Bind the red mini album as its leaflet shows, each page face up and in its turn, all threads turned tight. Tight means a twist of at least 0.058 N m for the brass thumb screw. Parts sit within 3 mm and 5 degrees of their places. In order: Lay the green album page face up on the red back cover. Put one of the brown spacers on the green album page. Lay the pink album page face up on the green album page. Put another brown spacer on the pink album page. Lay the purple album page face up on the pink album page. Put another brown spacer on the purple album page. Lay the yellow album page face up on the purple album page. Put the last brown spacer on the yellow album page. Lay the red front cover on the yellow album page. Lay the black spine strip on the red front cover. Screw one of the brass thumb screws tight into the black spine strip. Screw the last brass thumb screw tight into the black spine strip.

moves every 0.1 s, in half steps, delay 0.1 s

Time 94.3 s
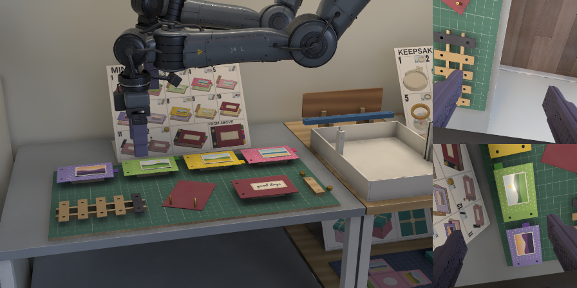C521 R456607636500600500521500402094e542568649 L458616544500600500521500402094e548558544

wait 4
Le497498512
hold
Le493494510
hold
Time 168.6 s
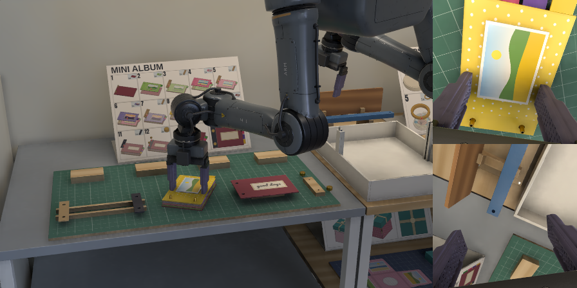C521 R584627684487598512569518430094e646597610 L482665588500600500597500475074e544604536

L497482500
L494474500500498500500
L482474494500496500461
L463478487500494500500
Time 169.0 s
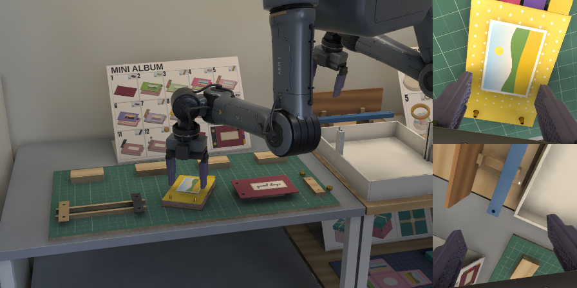C521 R584627684487598512569518430094e646597610 L481660588500600500597500476074e539603531

L442486482500490500500
L422494477500486500500
L406498473500482500500
L395500467500480500500
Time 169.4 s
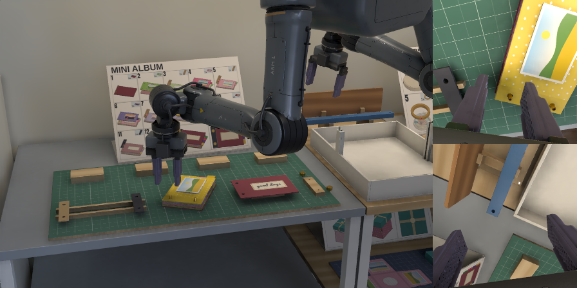C521 R584627684487598512569518430094e646597610 L467658583500600500599500484035e533604534

L384500463500480500500
L378500463500480500500
L378498463500480500500
L379498462498478501500
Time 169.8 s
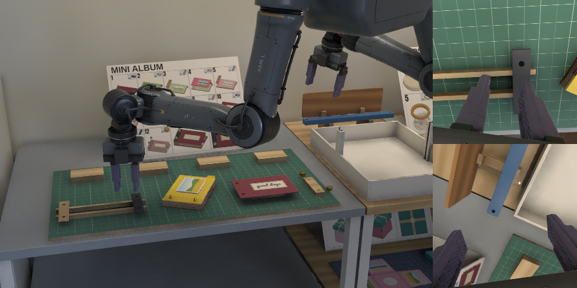C521 R584627684487598512569518430094e646597610 L441658576501600500600499500035e520604547

L385500462498480501500
L393502465500482503500
L409506471500484503500
L427510476498486501500
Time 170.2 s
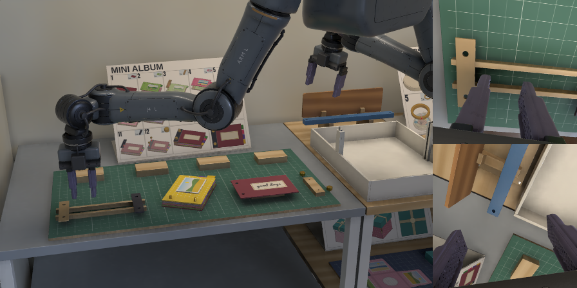C521 R584627684487598512569518430094e646597610 L417659568501600501599499515035e501598560

L447512482498490501500
L468512488
L486508493
L496504498
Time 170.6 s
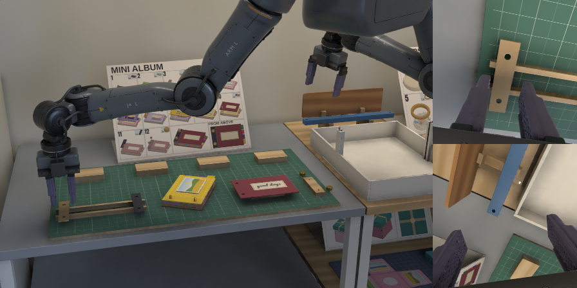C521 R584627684487598512569518430094e646597610 L407661565501600500598499521035e490591565

L498500501498498501500
hold
L500500500
hold
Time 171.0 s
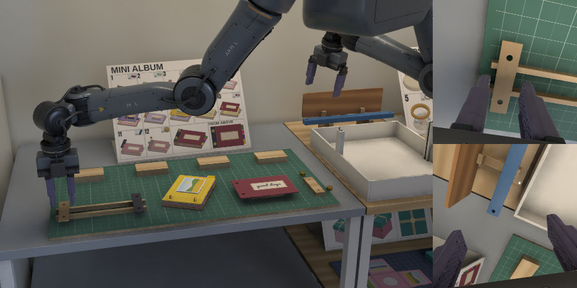C521 R584627684487598512569518430094e646597610 L407661565500600500598500522035e490590566

hold
L500504500
L500508500
L500512500
L500516500
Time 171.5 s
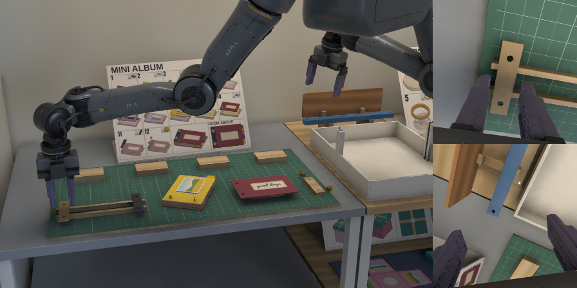C521 R584627684487598512569518430094e646597610 L406662565500600500598500522035e489590566

L500516500
L500514500
L500512500
L500508500500500500482
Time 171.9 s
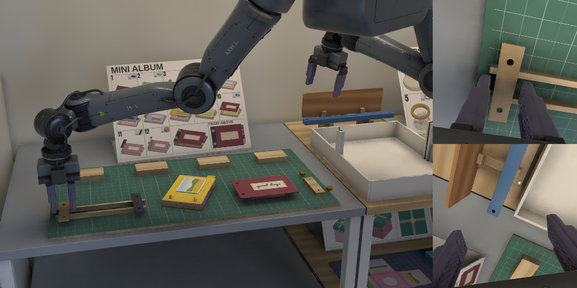C521 R584627684487598512569518430094e646597610 L407666565500600500598500522035e489590567

L500504500
hold
hold
hold
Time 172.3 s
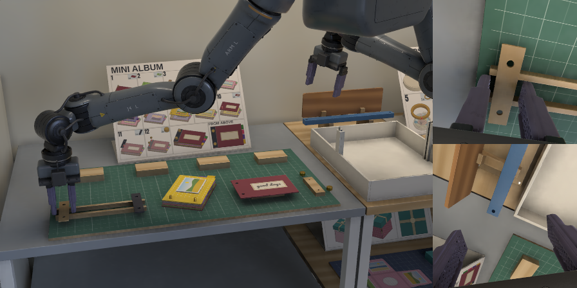C521 R584627684487598512569518430094e646597610 L407667565500600500598500522034e489590567

hold
hold
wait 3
L500492500
L500480500
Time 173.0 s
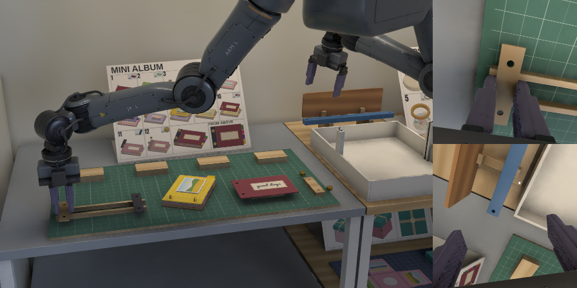C521 R584627684487598512569518430094e646597610 L407667565500600500598500522023e489590567

L503470500500504500500
L508466501500508500500
L530470504500524500500
L552478508500542500500
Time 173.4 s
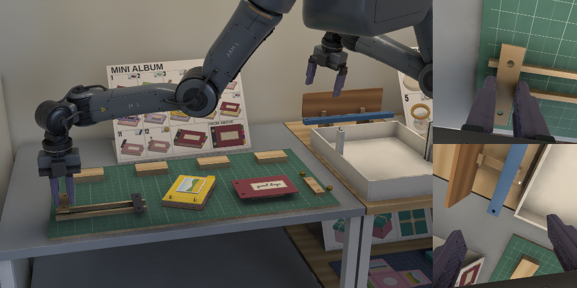C521 R584627684487598512569518430094e646597610 L408660565500600500599500516023e491591565

L579492511500560500500
L594500514502574499500
L609502516500586497500
L621502517499594498500
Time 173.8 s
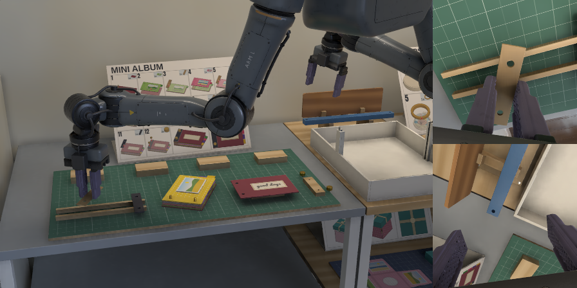C521 R584627684487598512569518430094e646597610 L426658568499600500595501468023e507601556

L629504518502600499500
L629502518502602499500
L625502519499600498500
L617504515499594498500
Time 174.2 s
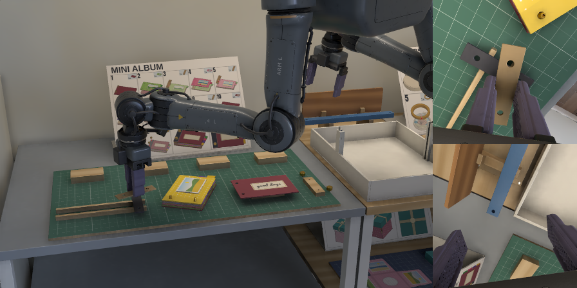C521 R584627684487598512569518430094e646597610 L454658572499600500546500411023e534605545

L604508513502582499500
L588512513502570499500
L566514512500554500500
L545514506500536500500
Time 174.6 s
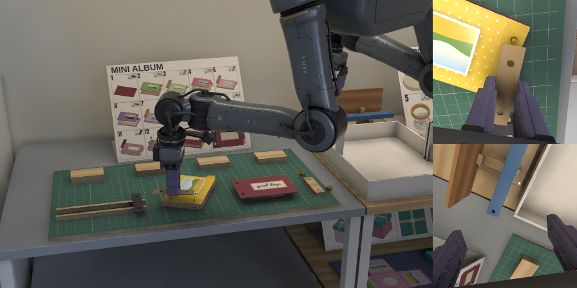C521 R584627684487598512569518430094e646597610 L475660575500600500488500401023e555603538

L524510503500518500500
L507506502
hold
L499502498502500499500
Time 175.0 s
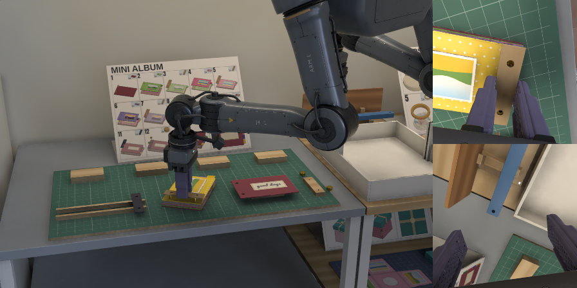C521 R584627684487598512569518430094e646597610 L480662575499600500476500403023e560601536

hold
L501500502
hold
hold
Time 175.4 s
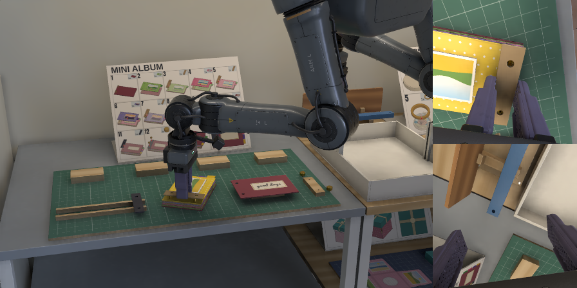C521 R584627684487598512569518430094e646597610 L480662575500600500476500403023e561601537

L497500500
L492500499
L494502500
L497504500
L500506500498502501500
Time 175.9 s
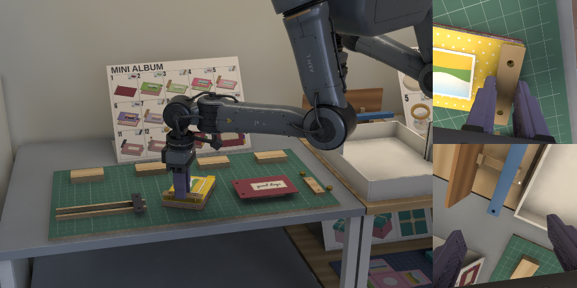C521 R584627684487598512569518430094e646597610 L479662575500600500476500403023e560601538

L500508500
L502510499500500500500
L500510500
L500508500
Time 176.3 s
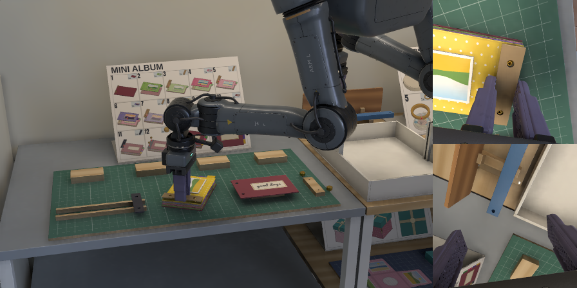C521 R584627684487598512569518430094e646597610 L479664575500600500475500403023e560601538

L500504500
L500502500
hold
hold
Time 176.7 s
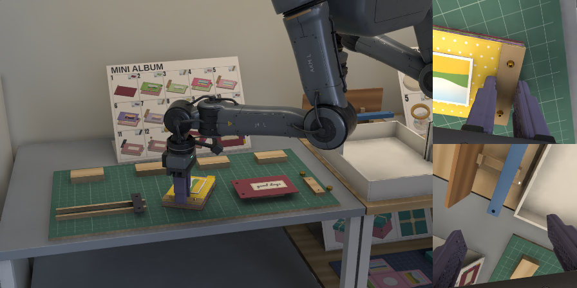C521 R584627684487598512569518430094e646597610 L479665575500600500475500403023e560601539

hold
L500500500500500500512
hold
hold
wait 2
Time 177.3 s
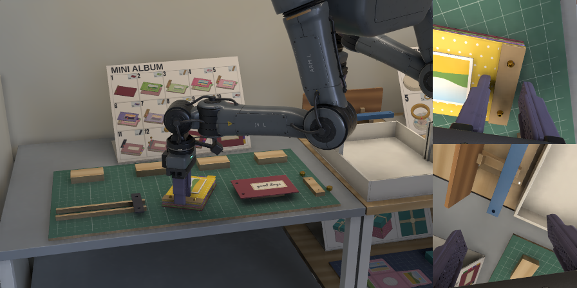C521 R584627684487598512569518430094e646597610 L479665575500600500475500403035e560601539

hold
L500496500
L500490500
L500482500500502500500
L500474500500504500500
L503474503500516500500
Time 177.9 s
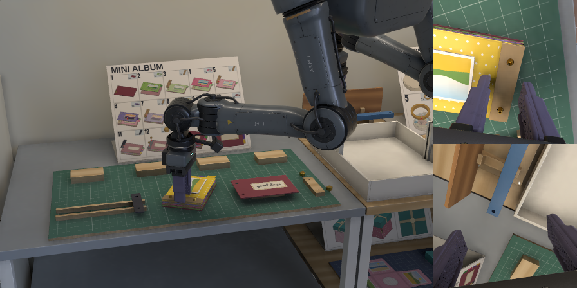C521 R584627684487598512569518430094e646597610 L479663575500600500475500403035e560601538

L505480506500532500500
L509488511499552498500
L512494514499570498500
L513498515500582500500
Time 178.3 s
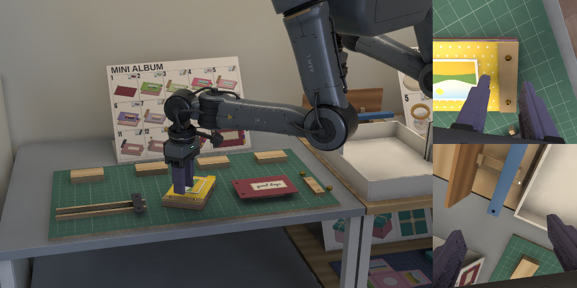C521 R584627684487598512569518430094e646597610 L480658577500600500452500412035e560601535

L516500518502592499500
L517500520502600499500
L517498522500604500500
L518488521501604502500
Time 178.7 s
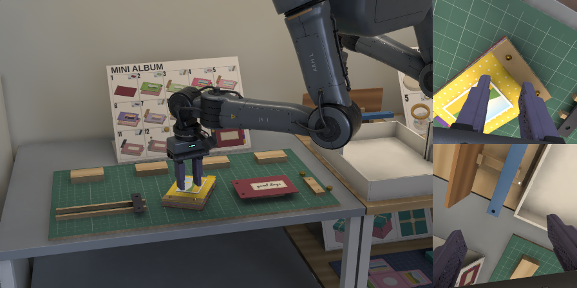C521 R584627684487598512569518430094e646597610 L483658580500600500407500464035e563600537

L517470522504600505500
L518452524504590507500
L517436522505580509500e524492506
L513426521506566510500e520492496
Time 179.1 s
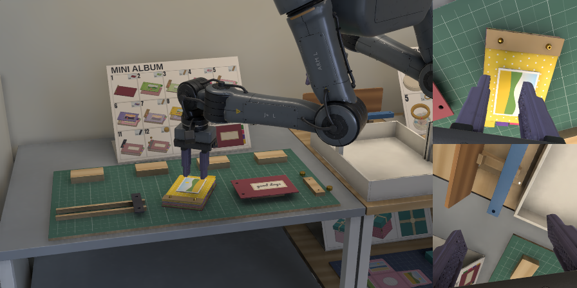C521 R584627684487598512569518430094e646597610 L487651586497600502408496538035e566599539

L513420521508548512500e515492490
L510424518506528510500e507494486
L509434513505512509500e497498481
L506450510505502506500e495500485
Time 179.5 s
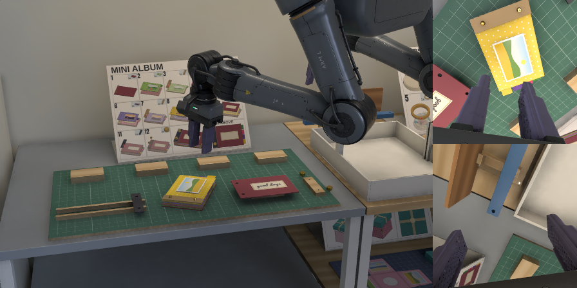C521 R584627684487598512569518430094e646597610 L490634590491599509429487569035e570597537

L502470506
L501488504503500500500
hold
hold
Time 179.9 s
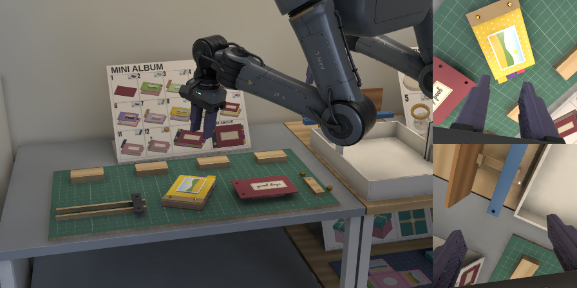C521 R584627684487598512569518430094e646598610 L491627591488598512431483570035e569598535

hold
hold
B499500504
B497500513
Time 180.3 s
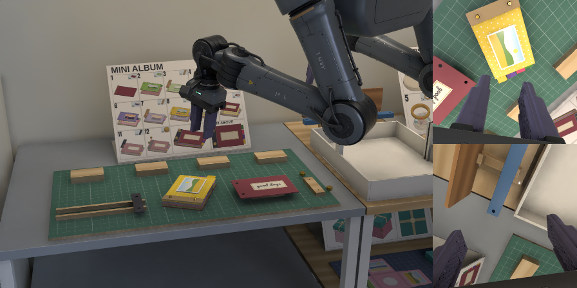C521 R584627684487598512569518430094e646598610 L491627591488598513430483570035e570597536

B493499527
B489499541
L502500499 B487499553
B485498561
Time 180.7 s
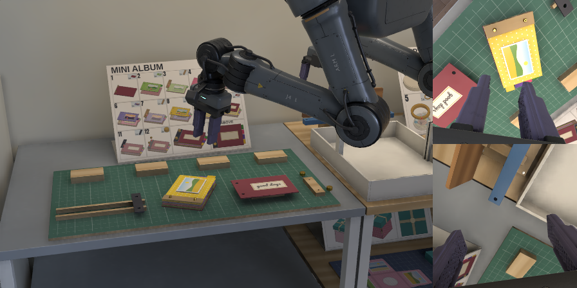C521 R577627681486598511576518437094e647598613 L494627580487598511424483563035e576597533

B483498568
B482498571
B482498571
B483498568
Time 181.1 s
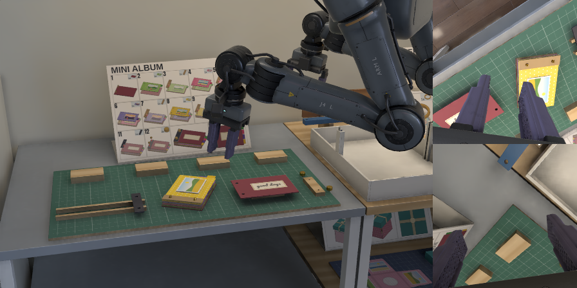C521 R564627672484598508587518455094e646598620 L504627556485598508413483545035e593597528

B484498562
L500500500 B486498554
B489499543
B493499530
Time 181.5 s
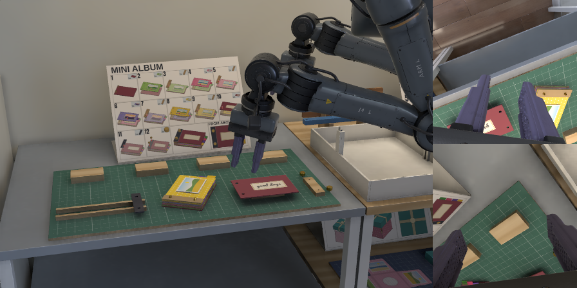C521 R555627663483598505594518471094e645598627 L517627537483598506406483529035e611597526

B497500516
hold
hold
hold
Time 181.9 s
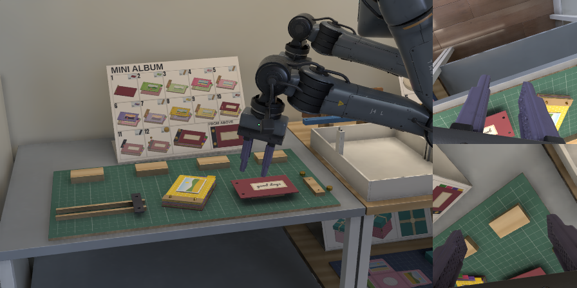C521 R552627660483598504595518475094e644598629 L520627533483598505405482525035e616597526

hold
hold
R501510484500500498460 L497510515500500498540
R502524465499500496460 L492524534499500496540
R502540443499500494460 L486540559497500494540
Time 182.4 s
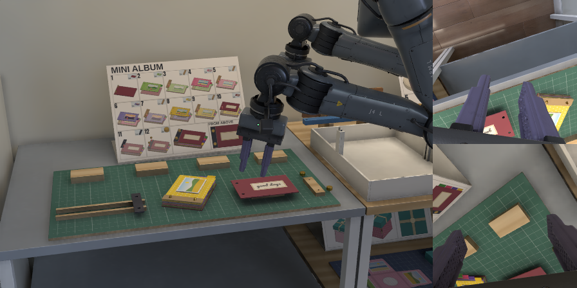C521 R552628659483599504595517475094e645597630 L519628535484599505405483525035e615598525

R503554418499502492500 L482554580497504492534
R505566395494514489460 L477564600496520491500
R505572383492530489460 L476570612496538491500
R504570377492552491472 L474570614494564491500
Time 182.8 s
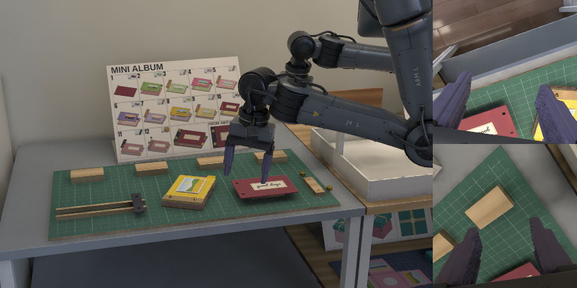C521 R553639642490599503595511470050e648596645 L516639552490599502406490531075e603602516

R506566379492570491500 L475566610492586491500
R506558379490582492500 L476558604494596491500
R503548384493586493500 L478546593497596492500
R502530400495582497500 L485530572501578496500
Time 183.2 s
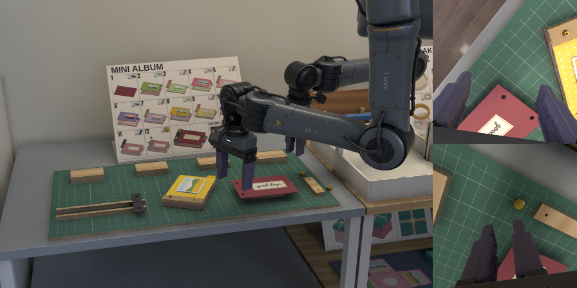C521 R555654616498600502570503428022e636600658 L510654575497600499439499579076e584606524

R502514420498570498500 L490514547502556498500
R503504447498548498500 L496504523502530498500
R499500472498526500500 L497500509
R500500490
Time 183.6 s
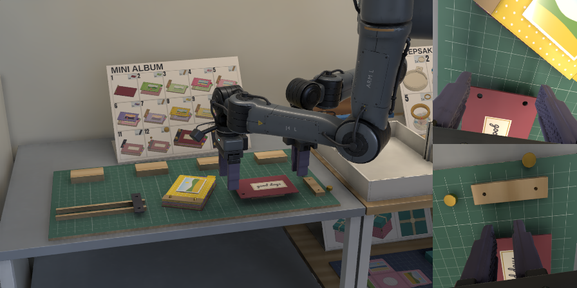C521 R555658598500600501526501403022e623603657 L508658586500600500479500598076e576605531

R500500498498502500500 L500500500500500500500
hold
hold
hold
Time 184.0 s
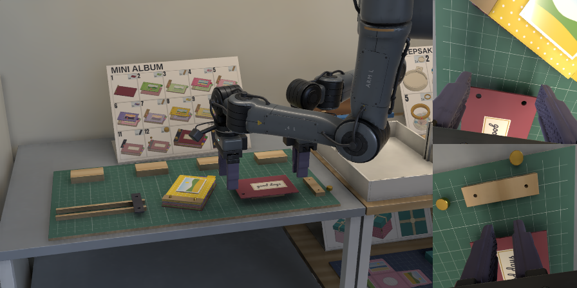C521 R555658597500600500521500402022e623603657 L508658587500600500479500598076e576605531

hold
R500504498 L500506502
R500510498 L500510502
R498516500 L500516502
R498520502 L500520502
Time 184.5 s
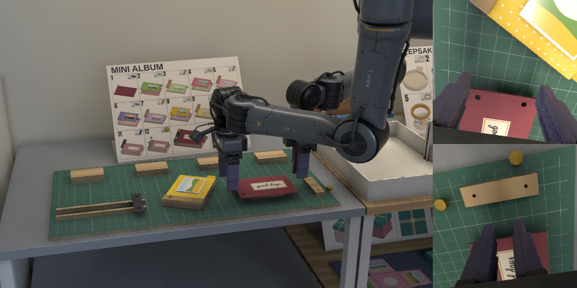C521 R555659597500600500521500402022e623604656 L508659587500600500479500598076e575605531

R500522500 L500522500
R502522500 L500520498
R500516500 L500516498
R500510500 L500512502
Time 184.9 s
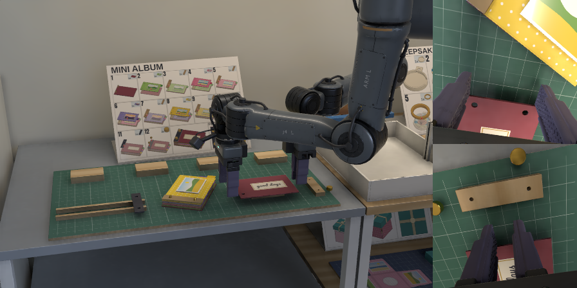C521 R555664597500600500521500402022e624604655 L508664587500600500479500598076e574606529

R496506499 L503506504500502502500
R492502499 L506502501
R491500497 L508500501500500500500
R491500497 L509500503
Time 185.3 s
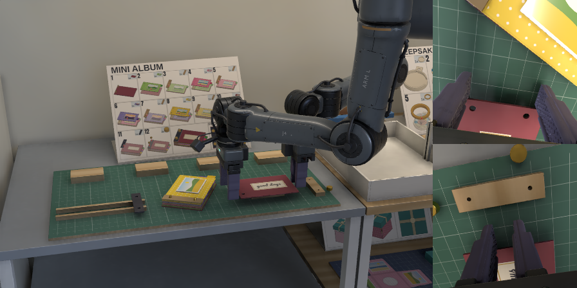C521 R554666597500600500521500402022e624604654 L509666587500600500480500598076e573606527

hold
hold
R494494499 L506494501
R494486499 L506488501
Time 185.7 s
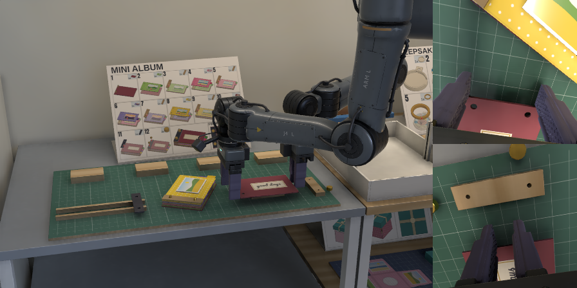C521 R554666597501600500521500402022e623604654 L509666587499600500479500598076e574606527

R494478499500502502500 L505482503
R492474501500500502500 L504478501
R483478505498494502500 L497478496502494498500
R470484512498486502500 L488484490500486498500
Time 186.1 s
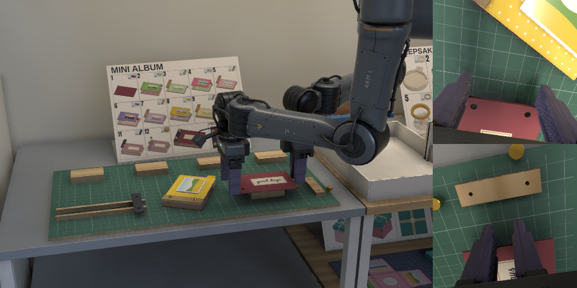C521 R554662597501600501521500402022e622604654 L509661587499600500479500598076e575606529

R449488521500474502500 L473492485500474498500
R428494529500464502500 L460498479500464498500
R409498537498454502500 L451500476500454498500
R393496540498448502500 L446500473500448498500
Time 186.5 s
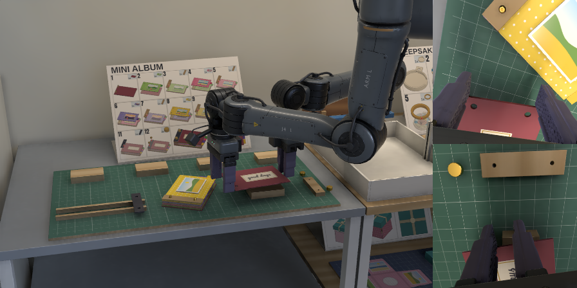C521 R545660602501600501539500408022e620605649 L503659584499600500461500592076e573605530

R381496540499444504500 L444500474502444498500
R373496537499440504500 L447500475502440500500
R372496533500440502500 L452502480500440500500
R375498527501442504500 L455502486500444498500
